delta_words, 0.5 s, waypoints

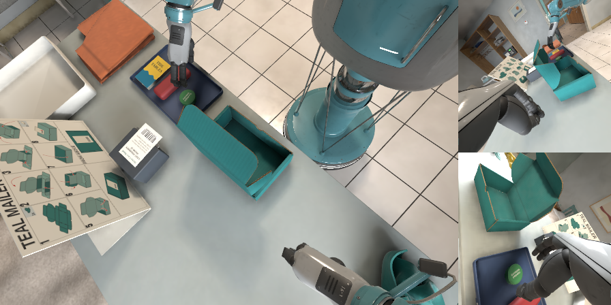R -205 534 419, -17 98 5, -25 0 -97, 65, tips 15 7 125, 21 87 125, 4 87 125. L 69 489 -49, -8 99 15, 90 14 -41, 0, tips 10 -44 120, 22 -46 124, 4 -53 126. Base. Camera 1463, -15 94 30, 99 15 0

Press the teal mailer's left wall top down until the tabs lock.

R left 1 away 1 tipaway 0 close 1t500500500i500500500m500500500 L left 1 up 1 away 2 tipaway 0t500503500i501497501m500501499 B508390555
